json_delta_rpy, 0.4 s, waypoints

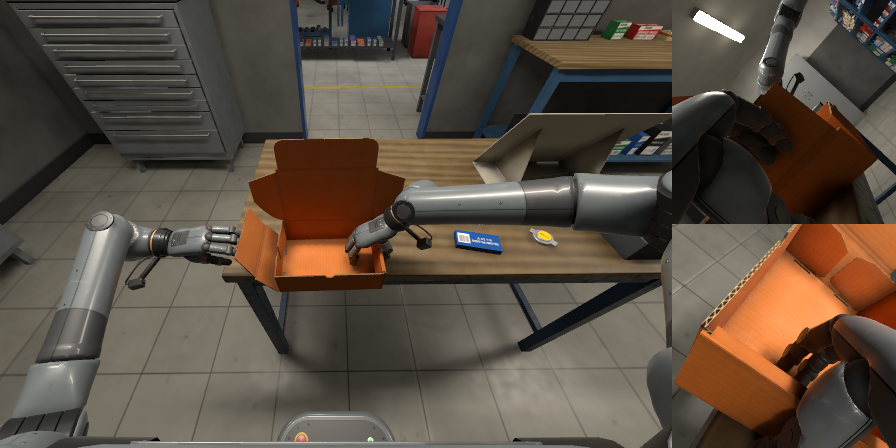R 508 -88 821, 1 -8 -100, 0 100 -8, 57, tips 17 11 123, 27 89 124, 6 81 124, -15 76 121. L 473 248 878, 17 -68 -71, 6 73 -68, 58, tips 17 -9 124, 27 -84 125, 6 -84 125, -16 -84 121. Base. Head 0 49. Camera 125 1 1392, 66 0 -75, 0 -100 0

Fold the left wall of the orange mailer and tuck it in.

{"right": {"position": {"x": -0.4, "y": -6.6, "z": -14.1}, "rotation": {"roll": -2.5, "pitch": 0.1, "yaw": 0.0}, "grip": 0.56, "thumb": {"thumb_x": 0.0, "thumb_y": 0.2, "thumb_z": 0.0}, "index": {"index_x": -1.0, "index_y": -7.9, "index_z": 0.6}, "middle": {"middle_x": 0.0, "middle_y": 0.2, "middle_z": 0.0}, "ring": {"ring_x": -0.3, "ring_y": -0.2, "ring_z": 0.0}}, "left": {"position": {"x": 26.5, "y": -43.4, "z": 28.1}, "rotation": {"roll": 7.8, "pitch": 10.2, "yaw": 1.8}, "thumb": {"thumb_x": 0.1, "thumb_y": 0.1, "thumb_z": 0.0}, "index": {"index_x": -0.2, "index_y": -0.4, "index_z": 0.0}, "middle": {"middle_x": 0.0, "middle_y": -0.8, "middle_z": 0.4}, "ring": {"ring_x": -0.1, "ring_y": -0.9, "ring_z": 0.0}}}
